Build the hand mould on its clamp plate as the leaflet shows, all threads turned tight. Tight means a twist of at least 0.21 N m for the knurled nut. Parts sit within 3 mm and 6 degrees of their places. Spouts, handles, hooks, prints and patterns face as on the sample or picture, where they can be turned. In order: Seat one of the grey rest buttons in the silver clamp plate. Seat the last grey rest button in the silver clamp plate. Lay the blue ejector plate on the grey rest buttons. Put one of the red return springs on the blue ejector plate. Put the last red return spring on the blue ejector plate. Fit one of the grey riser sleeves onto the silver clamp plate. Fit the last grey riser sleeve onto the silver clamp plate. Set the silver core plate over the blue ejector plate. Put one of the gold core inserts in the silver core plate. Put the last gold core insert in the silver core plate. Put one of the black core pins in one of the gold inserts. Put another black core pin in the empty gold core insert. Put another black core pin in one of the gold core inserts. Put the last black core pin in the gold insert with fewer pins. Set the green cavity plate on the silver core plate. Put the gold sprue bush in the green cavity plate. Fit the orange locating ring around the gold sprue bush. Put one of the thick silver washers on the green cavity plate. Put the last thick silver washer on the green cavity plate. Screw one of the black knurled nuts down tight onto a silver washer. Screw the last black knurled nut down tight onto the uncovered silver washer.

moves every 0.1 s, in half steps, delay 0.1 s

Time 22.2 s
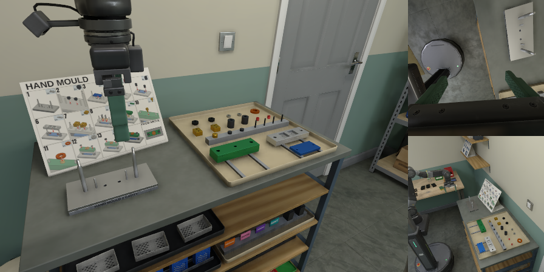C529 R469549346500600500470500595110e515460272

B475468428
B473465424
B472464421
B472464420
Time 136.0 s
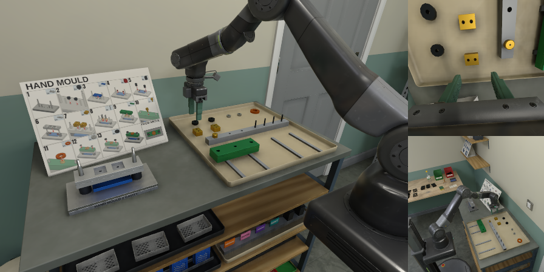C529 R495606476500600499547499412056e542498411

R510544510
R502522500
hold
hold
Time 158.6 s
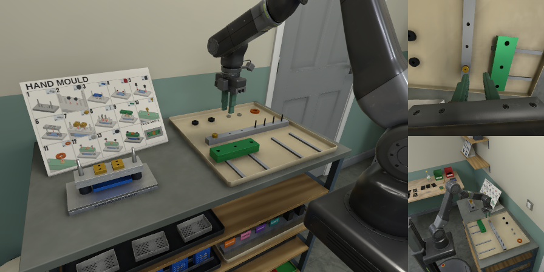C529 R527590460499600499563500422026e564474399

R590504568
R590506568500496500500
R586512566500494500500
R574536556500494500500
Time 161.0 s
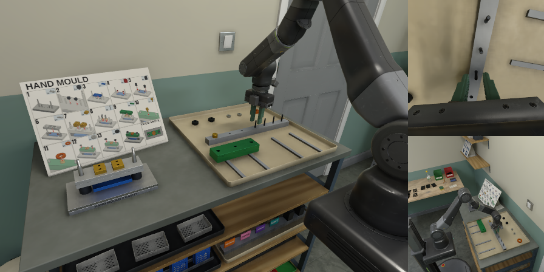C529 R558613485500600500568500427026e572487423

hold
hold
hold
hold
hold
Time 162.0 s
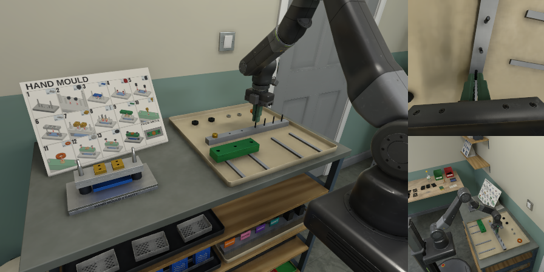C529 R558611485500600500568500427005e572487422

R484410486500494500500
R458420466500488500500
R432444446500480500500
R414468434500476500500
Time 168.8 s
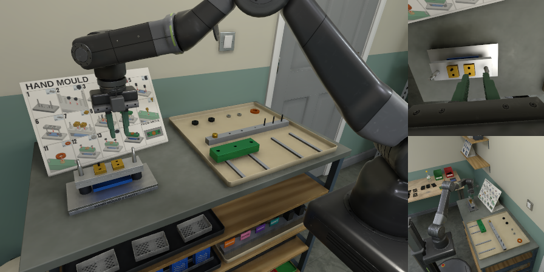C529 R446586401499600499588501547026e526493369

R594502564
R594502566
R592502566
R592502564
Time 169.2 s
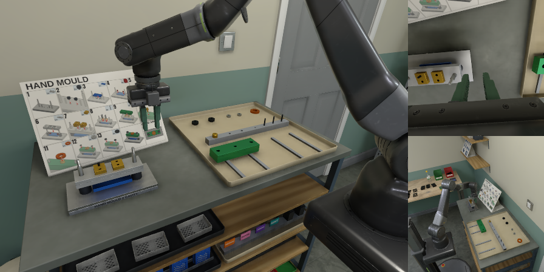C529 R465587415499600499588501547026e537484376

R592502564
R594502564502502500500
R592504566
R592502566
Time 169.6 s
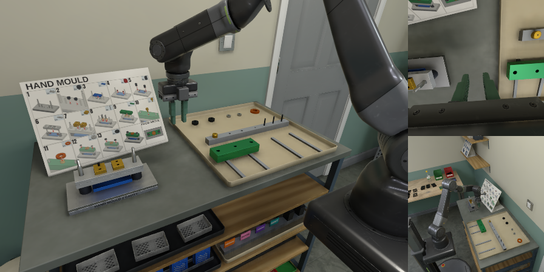C529 R484588429499600499588501547026e546478382

R592502564
R592502564
R594502564
R594502566
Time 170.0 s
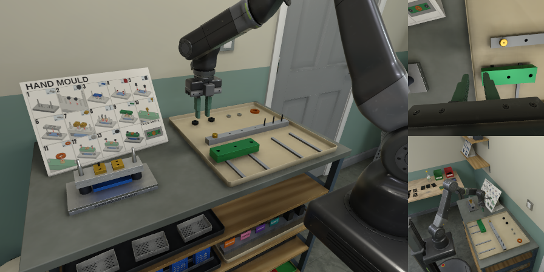C529 R504589443499600500588501547026e555475389

R592502564
R592504564500500498500
R592504564
R592504564
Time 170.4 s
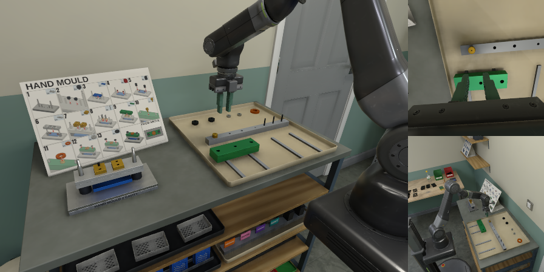C529 R523590457499600500588501547026e563474397

R592502564
R592502564
R592504564
R590504564
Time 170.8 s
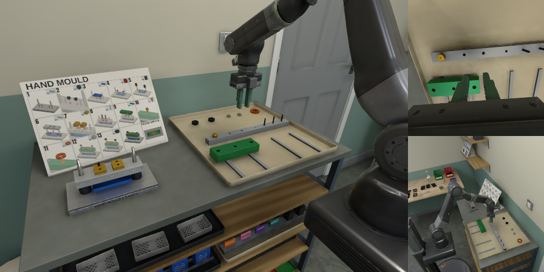C529 R542591471499600499588501547026e571474405

R590504564
R588512562
R576536554
R558558542
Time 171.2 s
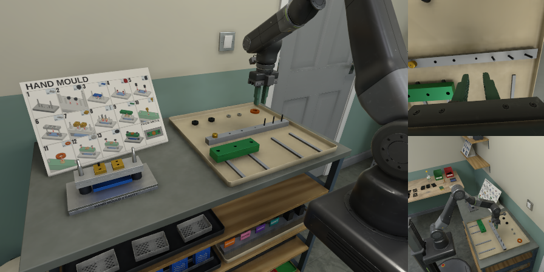C529 R561593485500600499588501547026e578477414

R532558522
R512542506
R502520498
R500506498
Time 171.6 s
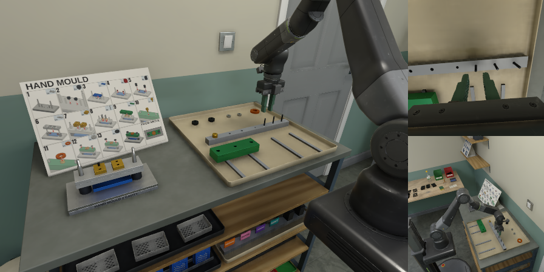C529 R569604491500600499588501547026e580484423

hold
hold
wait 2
R498500496
hold
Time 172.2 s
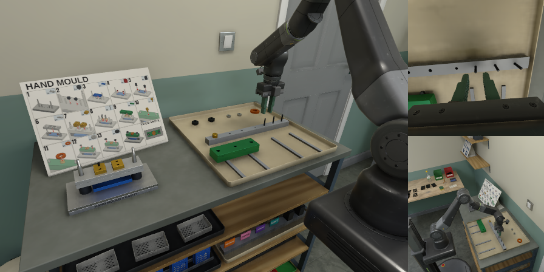C529 R569605491500600500588500547026e580484423

R498498496
hold
hold
R502508498
R502518498
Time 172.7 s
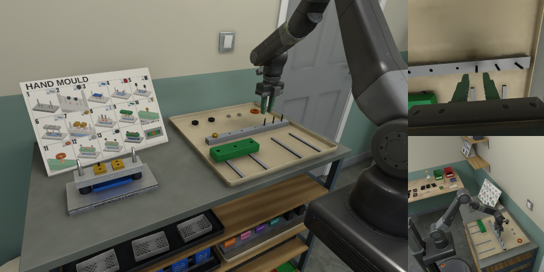C529 R569605491500600500588500547026e579484423

R502530500502502500500
R500534500
R500530498
R500518498
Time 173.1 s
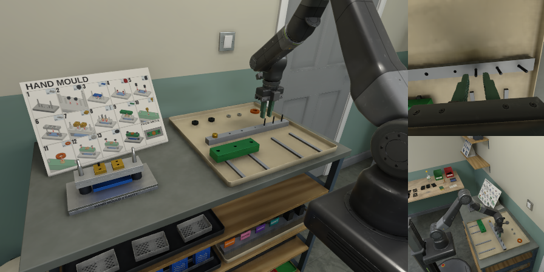C529 R569611491500600500589500546026e579487425

R500508498
hold
hold
R500498498500500500474
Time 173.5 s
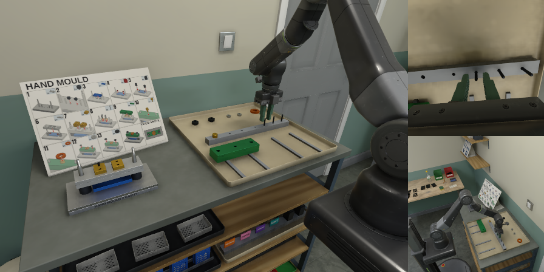C529 R569613491500600500589500546026e578488427

hold
hold
hold
hold
hold
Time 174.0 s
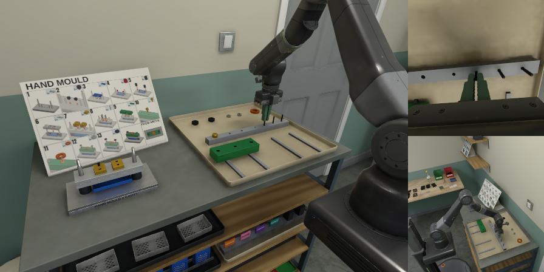C529 R569613491500600500589500546005e578488427

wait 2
R500482498
R500462498
R496434494
R488416488
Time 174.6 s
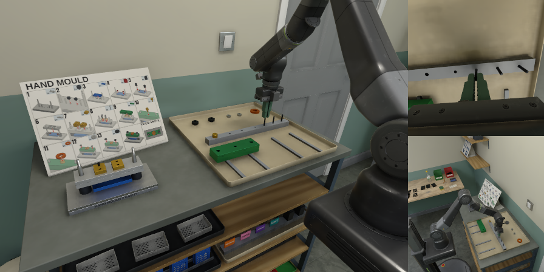C529 R569608491500600500589500546005e579486425

R464420472
R440440454
R422464440
R416478434
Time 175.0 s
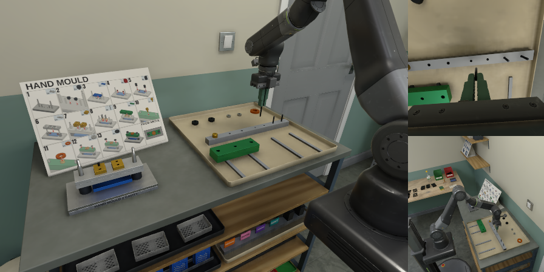C529 R560593484500600501589500546005e578478415

R414486432
R414486434
R414484434
R414484434500498500500
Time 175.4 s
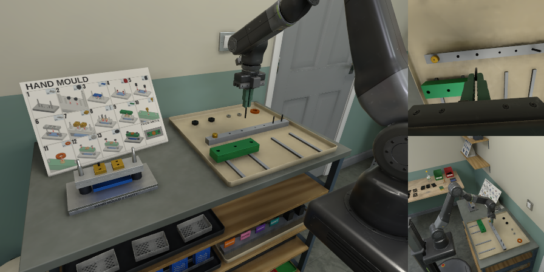C529 R541590471500600501589499546005e571474405

R416486434
R416486434
R416484434
R414484436
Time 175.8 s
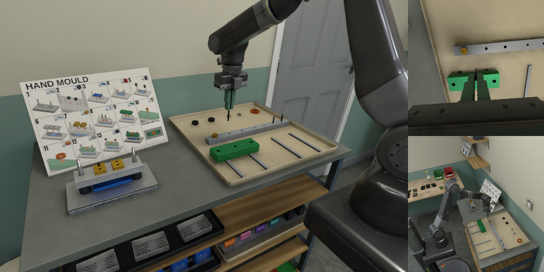C529 R523587457501600501588499547005e564473396

R414484436
R416486436
R416486434
R416484434
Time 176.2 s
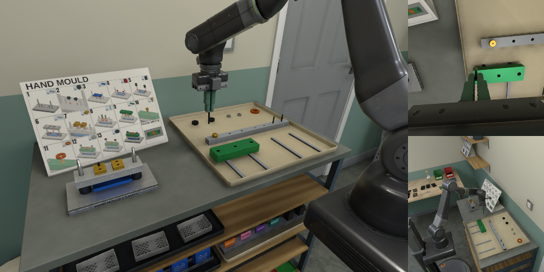C529 R504585443501600501588499547005e558473388

R416484434
R416486436
R416486436
R416484434
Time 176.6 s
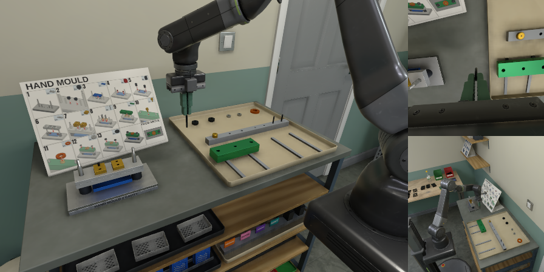C529 R486582429501600501588499547005e550475382

R416484434
R416484434
R418484436
R418484436
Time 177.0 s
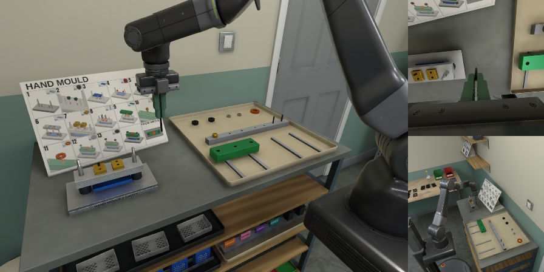C529 R467579415501600501588499547005e541479375

R416484436498498502500
R416486436
R418492436
R424506440
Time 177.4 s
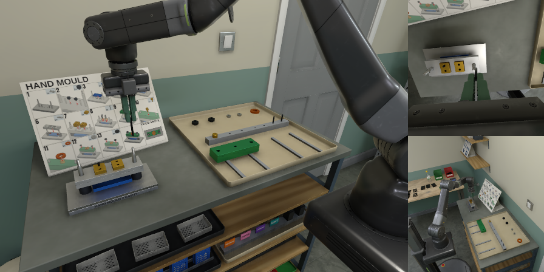C529 R449576402500600500588500547005e532487370

R450542460
R478574482
R498572496
R502548498
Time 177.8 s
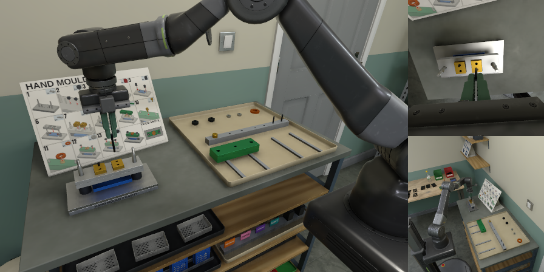C529 R439587395500600500588500547005e523496366

R504520500
R504504500
hold
hold
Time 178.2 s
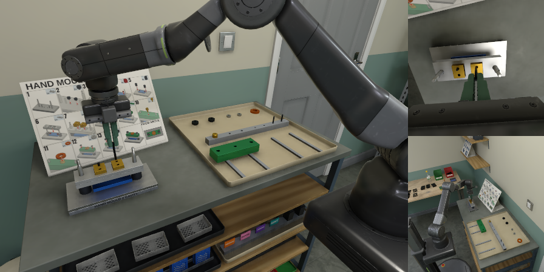C529 R440591395500600500588500547005e521498366

R502498498
hold
hold
R504498500
hold
R504496500
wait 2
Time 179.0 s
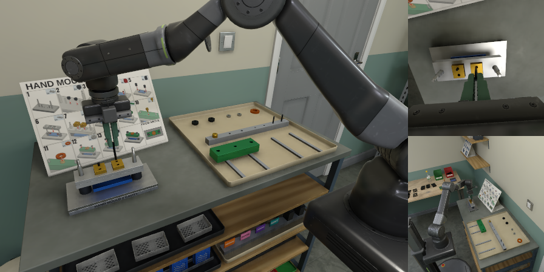C529 R440591395500600500588500547005e521498366

R504506500
R506514502502500502500
R504526502
R504532498
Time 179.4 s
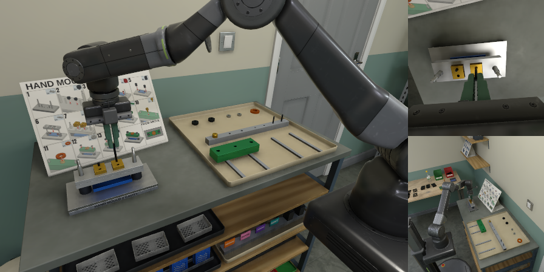C529 R440593395500600500588500547005e521499366

R502542498
R502544498
R504536500
R504522500
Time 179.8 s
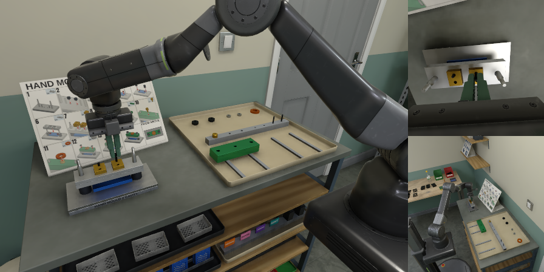C529 R440601395499600501588500547005e519502367

R502508500
R502504498500500500510
hold
hold
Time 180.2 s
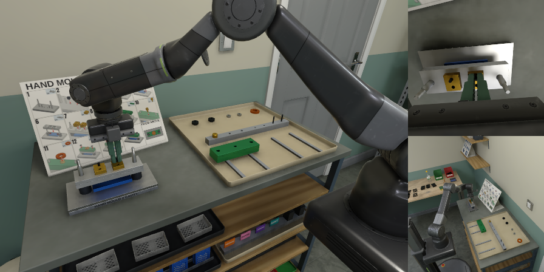C529 R440605395499600501588500547005e518503367

hold
hold
hold
hold
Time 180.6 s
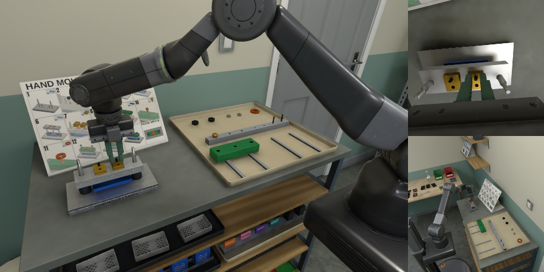C529 R440605395499600501588500547015e518503367

hold
hold
hold
hold
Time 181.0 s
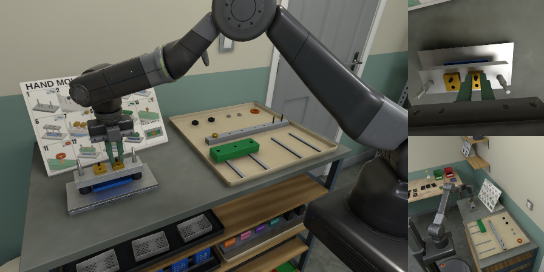C529 R440605395499600501588500547015e518503367

hold
hold
R504482500
R504460500
R504428502
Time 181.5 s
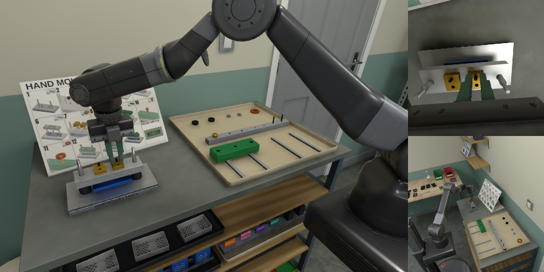C529 R440604395500600501588500547015e518503367

R510410506500500502511
R538424524
R568452546
R586480560
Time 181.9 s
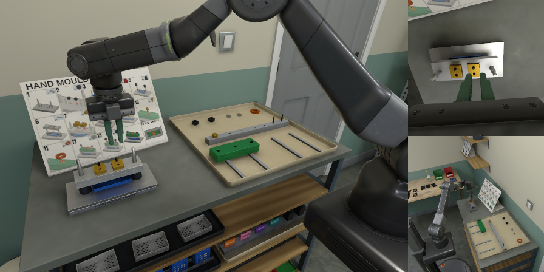C529 R443588397499600501588501547023e525494367

R592496564500500498500
R594502564
R592502564
R592502564
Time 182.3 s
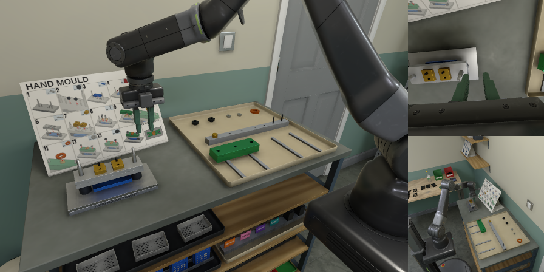C529 R461587411499600500588500547026e535484373

R594502566
R594502566
R594504564
R592504564
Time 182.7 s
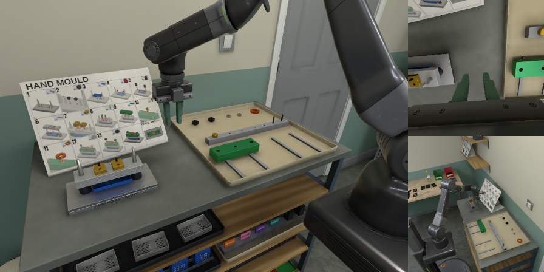C529 R481587425499600500588501548026e545478380

R592502564
R592502564
R594502564
R594502564500502500500
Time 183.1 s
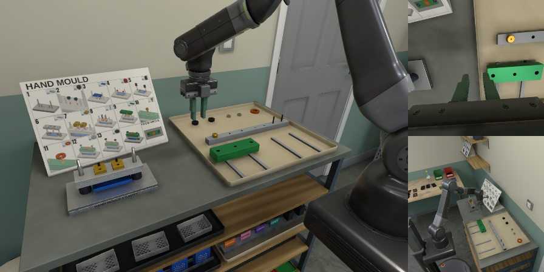C529 R500588439499600500588501547026e554474387

R594502564
R592502564
R592502564
R592502564
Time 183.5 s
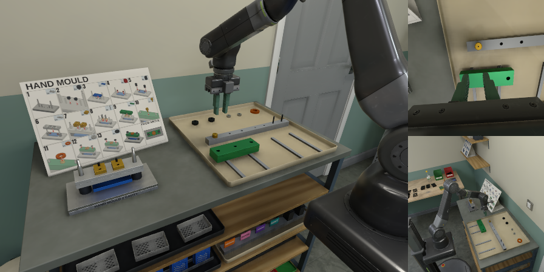C529 R519589453499600500588501547026e562473394

R592504564500500498500
R592504564
R592504566
R592502564
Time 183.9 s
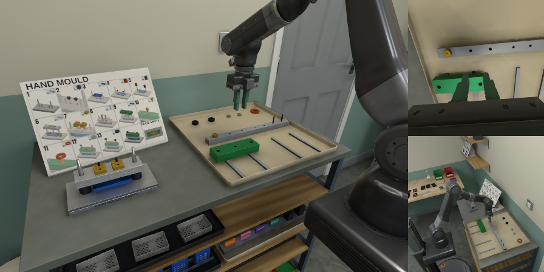C529 R539590467499600500588501547026e570473402

R592502564
R592504564
R592504564
R590506562
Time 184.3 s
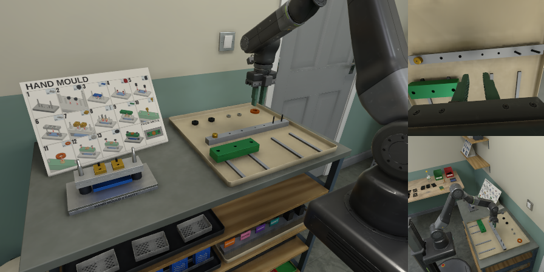C529 R558591481499600500588501547026e578475410

R588512560
R576534552
R558558540
R532558522
